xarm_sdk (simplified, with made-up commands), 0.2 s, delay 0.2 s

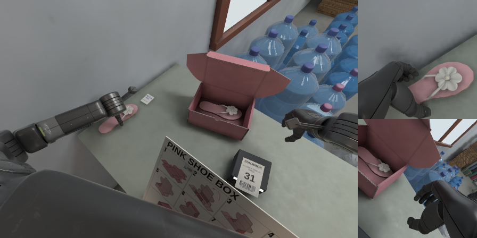R 440 -249 163, 4 1 -100, 100 9 4, 41, tips 15 19 124, 21 74 125, 4 75 125, -13 75 122, -27 77 109. L 383 430 28, 0 0 -100, -35 -94 0, 78, tips 15 0 125, 21 -93 126, 4 -93 126, -13 -94 122, -27 -95 107. Base. Head 17 56. Camera 60 21 667, 53 16 -83, 29 -96 0
right.set_servo_cartesian([440.2, -248.9, 162.8, 177.9, -0.3, 95.0])
right.set_gripper_position(359)
right.move_thumb(15.3, 18.8, 124.1)
right.move_index(20.8, 74.0, 125.5)
right.move_middle(4.2, 74.8, 124.9)
right.move_ring(-12.9, 75.2, 121.7)
right.move_little(-27.4, 77.1, 109.2)
left.set_servo_cartesian([383.1, 430.4, 27.7, -179.8, 0.1, -20.4])
left.set_gripper_position(693)
left.move_thumb(15.0, 0.0, 124.8)
left.move_index(20.9, -93.4, 125.7)
left.move_middle(3.9, -93.3, 125.5)
left.move_ring(-12.7, -93.6, 122.0)
left.move_little(-27.3, -94.8, 107.1)
base.move(0.0, 0.0, 0.0)
head.move(17.1, 56.2)

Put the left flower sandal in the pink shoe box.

right.set_servo_cartesian([440.0, -249.2, 162.8, 177.9, -0.3, 95.0])
right.set_gripper_position(358)
right.move_thumb(15.4, 18.9, 124.0)
right.move_middle(4.2, 74.0, 125.0)
right.move_ring(-12.4, 74.8, 121.3)
right.move_little(-27.7, 77.1, 109.1)
left.set_servo_cartesian([382.5, 430.1, 12.1, -179.8, 0.0, -20.4])
left.set_gripper_position(694)
left.move_thumb(15.0, -0.1, 124.8)
left.move_index(20.9, -93.5, 125.7)
left.move_middle(3.9, -93.5, 125.6)
left.move_ring(-12.7, -93.8, 122.0)
left.move_little(-27.3, -95.0, 107.0)
base.move(0.1, 0.0, 0.0)
